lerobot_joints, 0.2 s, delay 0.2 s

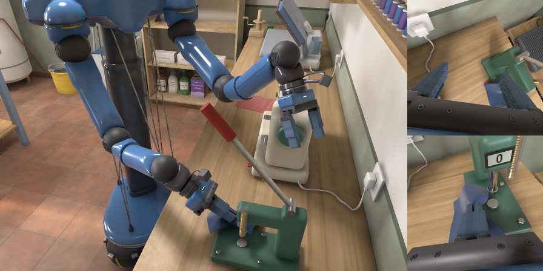R joints -10 37 73 -149 58 -34, 778 4 921, 66 56 -50, 64 -77 0, 2. L joints 1 65 70 1 -100 -171, 803 218 1121, 57 -2 -82, 12 -99 11, 94. Torso joints 560. Camera 1236 -343 1579, -72 41 -57, 50 87 0
{"right_j1.pos": -9.8, "right_j2.pos": 37.0, "right_j3.pos": 73.5, "right_j4.pos": -149.3, "right_j5.pos": 58.3, "right_j6.pos": -33.7, "right_grip.pos": 3, "left_j1.pos": 0.6, "left_j2.pos": 65.1, "left_j3.pos": 69.9, "left_j4.pos": 1.5, "left_j5.pos": -100.1, "left_j6.pos": -170.8, "left_grip.pos": 100, "t1.pos": 560.4}

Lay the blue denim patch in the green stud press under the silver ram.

{"right_j1.pos": -5.9, "right_j2.pos": 43.1, "right_j3.pos": 61.6, "right_j4.pos": -144.1, "right_j5.pos": 55.5, "right_j6.pos": -41.1, "right_grip.pos": 4, "left_j1.pos": 0.6, "left_j2.pos": 65.1, "left_j3.pos": 69.9, "left_j4.pos": 1.5, "left_j5.pos": -100.1, "left_j6.pos": -170.8, "left_grip.pos": 100, "t1.pos": 560.4}
